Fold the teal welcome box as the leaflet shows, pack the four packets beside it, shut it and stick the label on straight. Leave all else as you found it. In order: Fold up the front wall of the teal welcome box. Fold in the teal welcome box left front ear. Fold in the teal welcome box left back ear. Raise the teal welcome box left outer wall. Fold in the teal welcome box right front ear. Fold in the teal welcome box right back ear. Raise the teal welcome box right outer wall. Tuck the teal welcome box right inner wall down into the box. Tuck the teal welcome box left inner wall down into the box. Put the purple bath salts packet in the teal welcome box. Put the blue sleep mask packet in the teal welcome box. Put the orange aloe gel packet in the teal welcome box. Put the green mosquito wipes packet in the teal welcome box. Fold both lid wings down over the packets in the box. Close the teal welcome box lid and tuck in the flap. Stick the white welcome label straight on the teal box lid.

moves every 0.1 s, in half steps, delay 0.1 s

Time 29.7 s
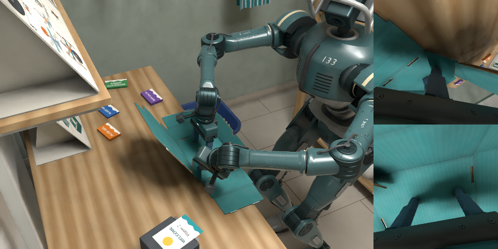C540 R508738511492600495456501590079e521680588 L507729479465573558420445522000e599681439

L539490454
L537494433
L525504431
L514508454
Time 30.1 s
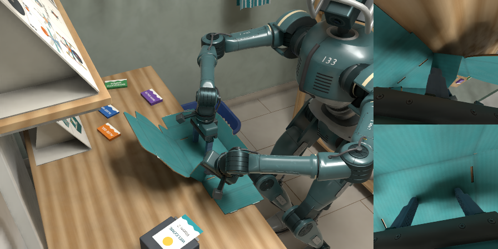C540 R508738511492600495456501590079e521680588 L513728470465573558420444522000e606681434

L504504482
hold
hold
hold
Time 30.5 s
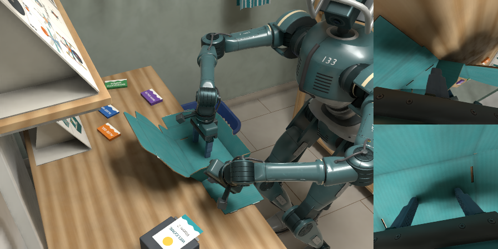C540 R508738511492600495456501590079e521680588 L515728465465573558420444522000e608682433

L542492494484504508500e548476475
L586484491465510516500e592456456
L606488500460512514500
L608502516463512506500
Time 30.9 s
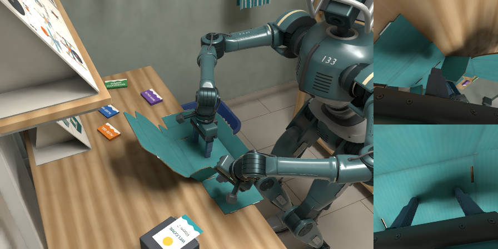C540 R508738511492600495456501590079e521680588 L524726464462578549425443532000e618677428

L607508527464514501500
L606516534465514498500
L587530531473510501500
L560544525482504505500
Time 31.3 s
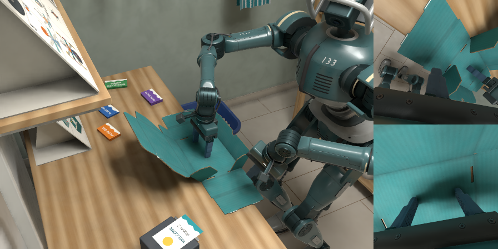C540 R508738511492600495456501590079e521680588 L548728470463588529430453554000e636672424

L529560516493500513500
L501572511501496520500e518524500
L480570506506492524500
L465558507507490530500
